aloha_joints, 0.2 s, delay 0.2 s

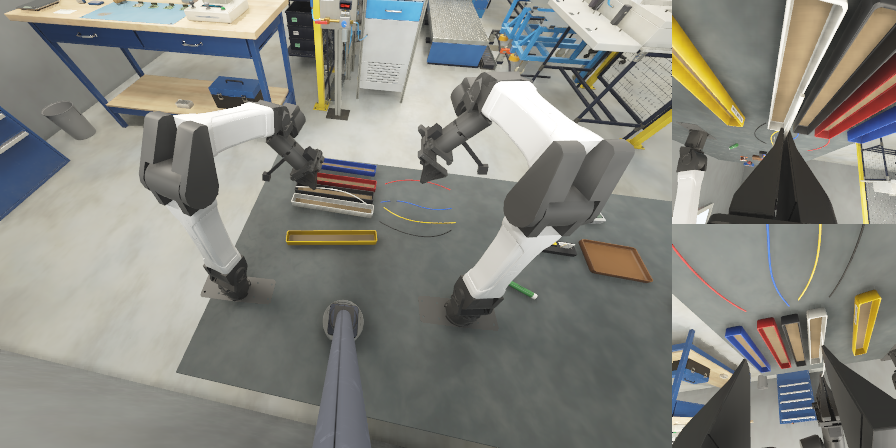R joints 8 14 80 76 59 -75, 409 -196 962, 6 53 -84, -100 8 -2, 73. L joints 17 11 101 59 52 -75, 371 131 897, -6 -63 -78, 100 -9 0, 3. Camera -91 7 1431, 53 6 -85, 11 -99 0
[0.296, 0.190, 1.757, 1.030, 0.908, -1.311, 0.03, 0.146, 0.248, 1.399, 1.335, 1.024, -1.301, 0.97]

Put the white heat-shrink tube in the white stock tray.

[0.284, 0.234, 1.849, 0.951, 0.910, -1.334, 0.03, 0.146, 0.248, 1.399, 1.335, 1.024, -1.301, 0.97]
